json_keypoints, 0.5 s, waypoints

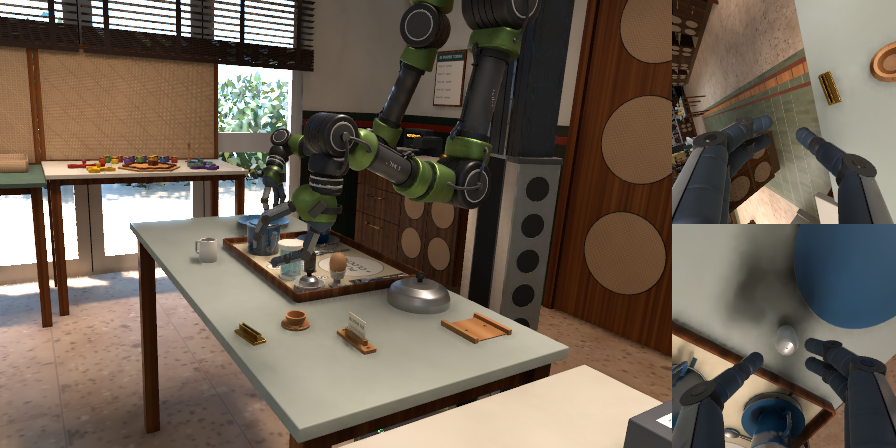R 488 -453 85, 0 0 -100, -54 -84 0, 45, tips 0 -31 145, 12 31 147, -12 31 147. L 551 372 183, 69 -3 -73, -73 6 -69, 26, tips 0 22 145, 12 -21 146, -12 -21 147. Base. Camera 611 1277 448, -19 -96 -23, -98 18 5
{"right": {"points": [488.5, -453.1, 204.9, 505.7, -425.8, 84.9, 470.7, -480.6, 85.0], "thumb": [0.0, -31.5, 145.3], "index": [11.5, 30.7, 146.8], "middle": [-11.5, 30.5, 146.9]}, "left": {"points": [468.4, 376.4, 270.6, 533.9, 373.6, 167.6, 567.2, 371.0, 198.9], "thumb": [0.0, 21.8, 145.5], "index": [11.5, -21.1, 146.4], "middle": [-11.5, -21.2, 146.5]}, "base": [0.0, 0.0, 0.000]}

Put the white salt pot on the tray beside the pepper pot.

{"right": {"points": [488.4, -452.9, 205.0, 505.7, -425.5, 84.9, 470.5, -480.6, 85.1], "thumb": [0.0, -31.9, 145.9], "index": [11.5, 30.8, 146.9], "middle": [-11.5, 30.6, 147.0]}, "left": {"points": [498.2, 356.9, 269.4, 545.9, 373.7, 158.2, 577.3, 345.8, 177.0], "thumb": [0.0, 22.3, 145.4], "index": [11.5, -21.8, 146.4], "middle": [-11.5, -21.0, 146.6]}, "base": [-0.1, 0.0, 0.000]}
